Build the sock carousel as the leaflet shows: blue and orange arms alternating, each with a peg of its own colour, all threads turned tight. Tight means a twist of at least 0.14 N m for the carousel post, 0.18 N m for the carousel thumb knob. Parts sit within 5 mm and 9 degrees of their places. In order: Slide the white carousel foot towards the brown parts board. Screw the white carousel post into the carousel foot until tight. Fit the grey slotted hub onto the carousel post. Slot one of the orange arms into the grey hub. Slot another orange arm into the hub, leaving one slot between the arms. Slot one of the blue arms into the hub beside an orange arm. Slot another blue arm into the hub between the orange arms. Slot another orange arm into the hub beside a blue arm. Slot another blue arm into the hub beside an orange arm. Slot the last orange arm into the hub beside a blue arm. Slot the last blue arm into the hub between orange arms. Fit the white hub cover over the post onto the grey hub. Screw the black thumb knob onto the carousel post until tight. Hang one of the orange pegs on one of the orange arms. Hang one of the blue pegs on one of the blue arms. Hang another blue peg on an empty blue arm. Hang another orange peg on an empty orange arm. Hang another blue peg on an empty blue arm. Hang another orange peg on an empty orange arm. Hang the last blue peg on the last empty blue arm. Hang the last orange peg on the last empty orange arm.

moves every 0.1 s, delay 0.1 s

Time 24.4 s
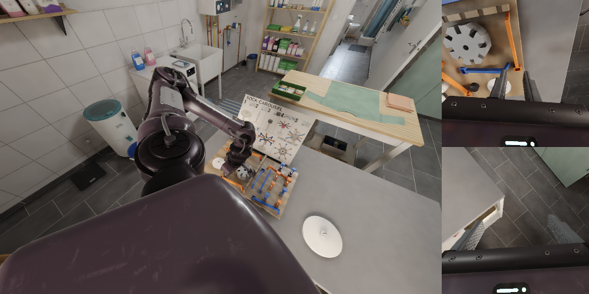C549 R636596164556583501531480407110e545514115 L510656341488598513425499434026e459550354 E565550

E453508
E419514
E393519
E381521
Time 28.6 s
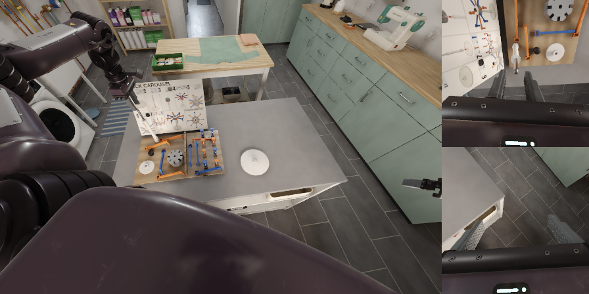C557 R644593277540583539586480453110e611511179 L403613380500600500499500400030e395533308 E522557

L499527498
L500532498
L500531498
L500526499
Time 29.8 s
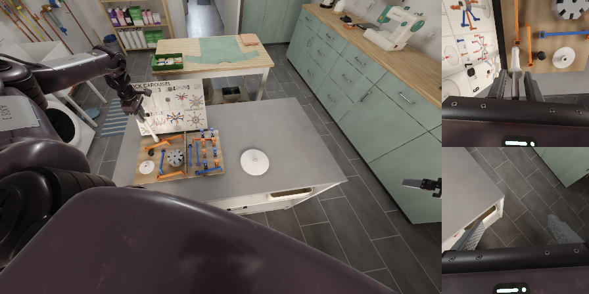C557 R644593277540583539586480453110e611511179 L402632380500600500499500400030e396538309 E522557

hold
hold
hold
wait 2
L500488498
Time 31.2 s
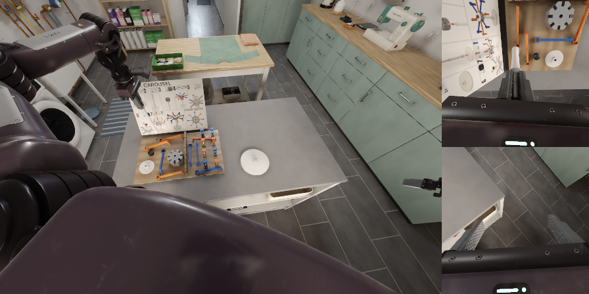C557 R644593277540583539586480453110e612511179 L414612381499600500506500400010e400531312 E522557

L566494506500487499500e530491522
L566495505500486499500e535487522
L566495505500485500500e540489522
L566495504500483500500e545489521
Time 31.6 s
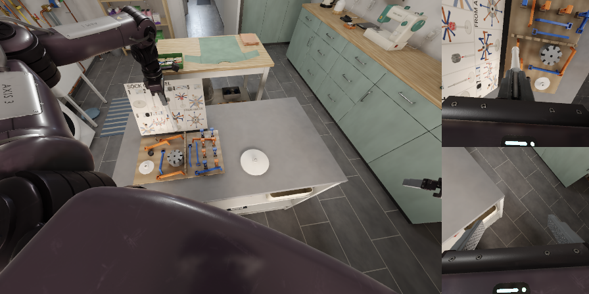C557 R644593277540583539586480453110e611511179 L439610384499600500523500403010e409527318 E522557

L566496504500482500500e546494518
L565496503501482500500e548494515
L565497500501482499500e551495513
L565496498500481499500e554498510
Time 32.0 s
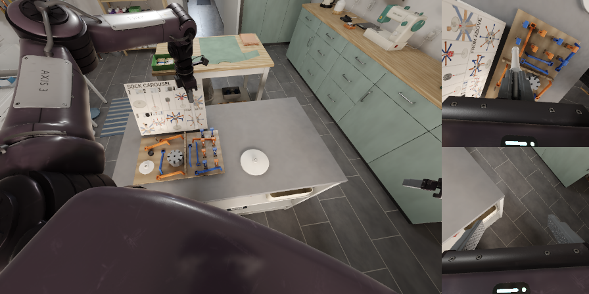C557 R644593277540583539586480453110e611511179 L469609386499600500548500412010e429524326 E522557

L564497494500481500500e555500506
L564498490501481500500e553504503
L563500485500481500500e552504498
L559502477500482499500e545503496
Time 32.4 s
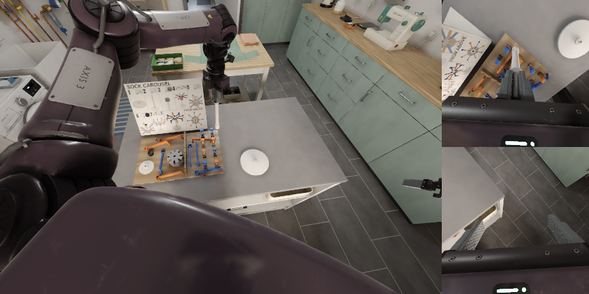C557 R643593277540583539586480453110e610511179 L499608384499600500571501430010e451523328 E522557

L555505470501483499500e538503495
L550509463500484500500e531505494
L546512457500485500500e527506494
L541515453500486499500
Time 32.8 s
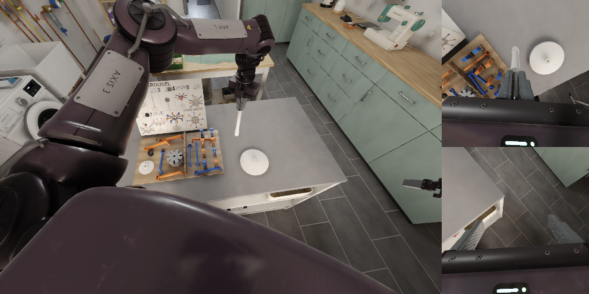C557 R643593277540583539586480453110e610511179 L524611371499600500587501451010e467524326 E522557

L537517451500487499500
L531517455500489500500
L524516462500492500500
L515511474500495500500
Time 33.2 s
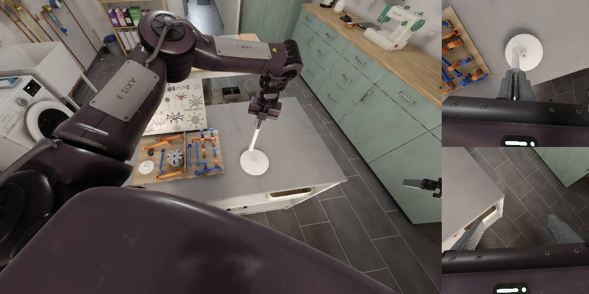C557 R643593277540583539586480453110e610511179 L542618351499600500595501468010e475529325 E522557

L508506484
L502503492499499499500
hold
hold
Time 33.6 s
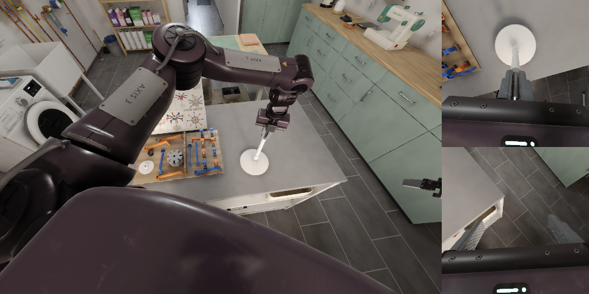C557 R643593277540583539586480453110e610511179 L547622343500600499596500473010e478532324 E522557

hold
hold
hold
hold
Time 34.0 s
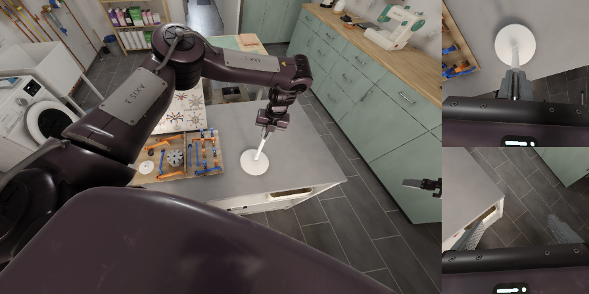C557 R643593277540583539586480453110e610511179 L547622343500600499596500473010e478532324 E522557

L497499500
hold
hold
hold
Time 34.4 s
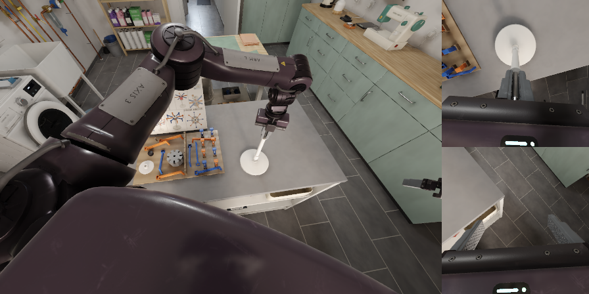C557 R643593277540583539586480453110e610511179 L547622344500600499596500473010e478532324 E522557

hold
L498500498
L498502498
L498503499
L498503499
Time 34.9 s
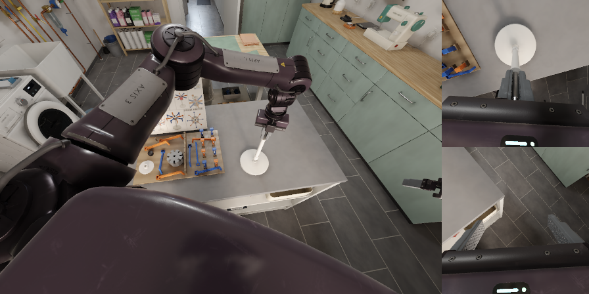C557 R643593277540583539586480453110e610511179 L546623343500600499596500473010e478533324 E522557

L498505499
L498505499
L498504499501500500500
hold
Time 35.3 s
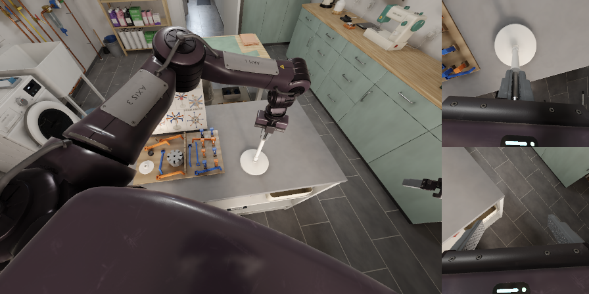C557 R643593277540583539586480453110e610511179 L547624343500600500596500473010e478533325 E522557

hold
hold
L498501500
L498498500e501497499
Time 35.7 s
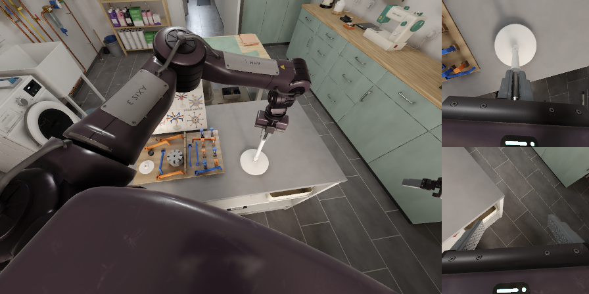C557 R643593277540583539586480453110e610511180 L547624344500600500596500473010e478533325 E522557

L498496500e503495498
L498494499
L498494498
hold
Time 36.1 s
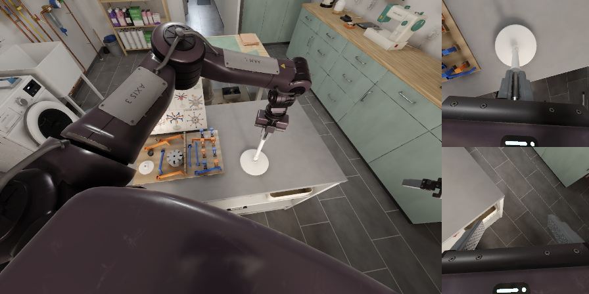C557 R643593277540583539586480453110e610511179 L546623343499600500596501473010e478531324 E522557

hold
hold
hold
hold
hold
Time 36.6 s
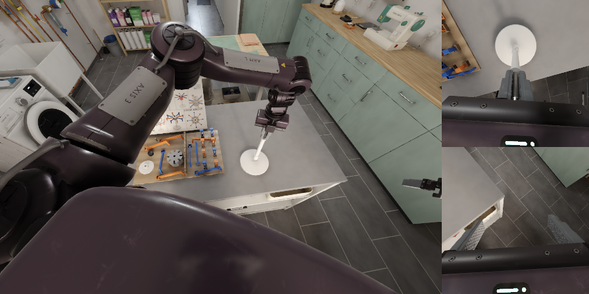C557 R643593277540583539586480453110e610511179 L546623343499600500596500473010e478531324 E522557

L498499499
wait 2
L498501499
L498503499
L498505499
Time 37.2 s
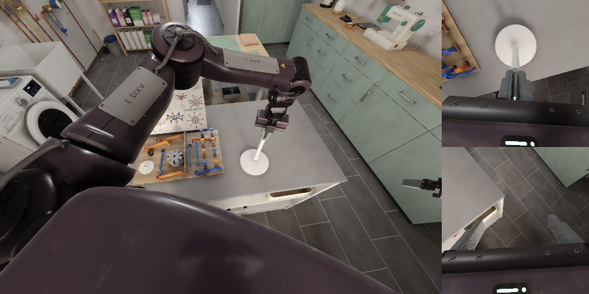C557 R643593277540583539586480453110e610511179 L546623343500600500596500473010e478532324 E522557

L498505499
L498503499
hold
hold
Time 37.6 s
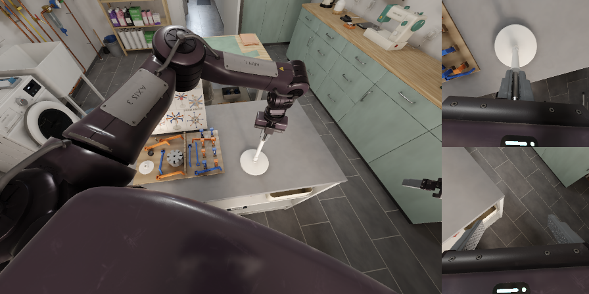C557 R643593277540583539586480453110e610511179 L546625343500600500596500473010e478533324 E522557

hold
L498501499
L498502499
L498502499
L498502499500504500500
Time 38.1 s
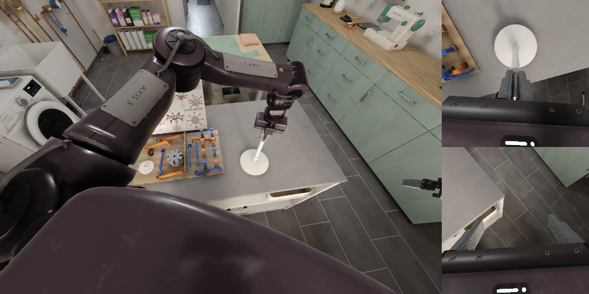C557 R643593277540583539586480453110e610511179 L546626343500600500596500473010e478534324 E522557

L498501500500523500500
L498499500500543500500
L498499499500551500500e508487494
L498499500500553500500
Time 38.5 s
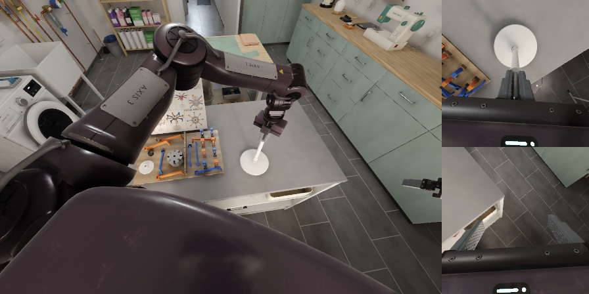C557 R643593277540583539586480453110e610511179 L546627344500600500576500434010e478532324 E522557

L498499500500554500500
L498499500500553500500e508485492
L497499500500553500500
L498499500500553500500e506494495
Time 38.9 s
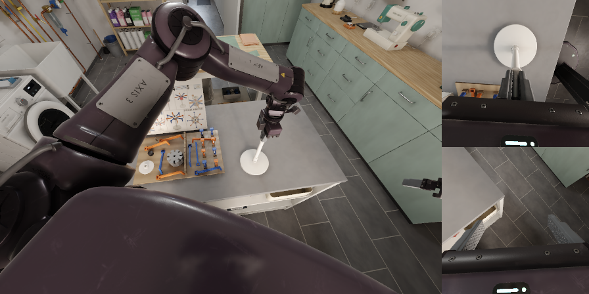C557 R643593277540583539586480453110e610511179 L546627344500600500493500400010e481523321 E522557

L498499500500554500500e505501498
L498499500500554500500e503502499
L498499500500553500500e503504500
L498499500500553500500e504502499
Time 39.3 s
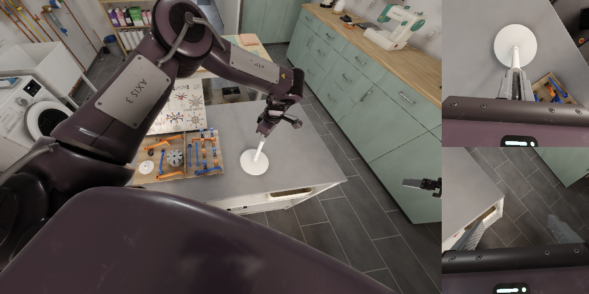C557 R643593277540583539586480453110e610511179 L546627344500600500429500430010e481523321 E522557

L498499500500553500500e505501498
L498499500500554500500e504501498
L498499500500554500500e504503499
L498499500500553500500e504503499
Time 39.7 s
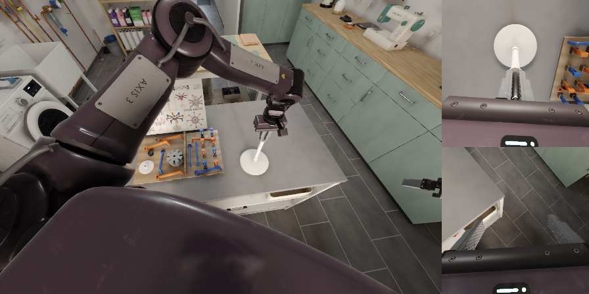C557 R643593277540583539586480453110e610511179 L546627344500600500400500504010e481523321 E522557

L498499500500553500500e505501498
L498499500500554500500e505501498
L498499500500554500500e504503499
L498499500500553501500e504504499
